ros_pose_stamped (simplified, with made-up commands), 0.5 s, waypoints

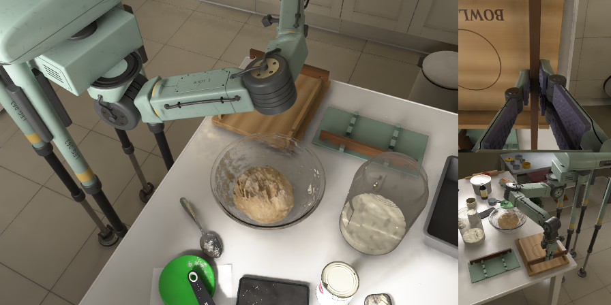R 397 471 87, 0 0 -100, -14 99 0, 9. Base. Camera 854 -354 912, -39 44 -81, 80 60 -6
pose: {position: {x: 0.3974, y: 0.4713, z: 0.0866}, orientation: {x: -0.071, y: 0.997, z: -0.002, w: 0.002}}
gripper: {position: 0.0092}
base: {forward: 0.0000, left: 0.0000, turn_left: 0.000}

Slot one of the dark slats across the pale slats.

pose: {position: {x: 0.3967, y: 0.4711, z: 0.0673}, orientation: {x: -0.076, y: 0.997, z: -0.002, w: 0.002}}
gripper: {position: 0.0000}
base: {forward: -0.0004, left: 0.0003, turn_left: 0.000}
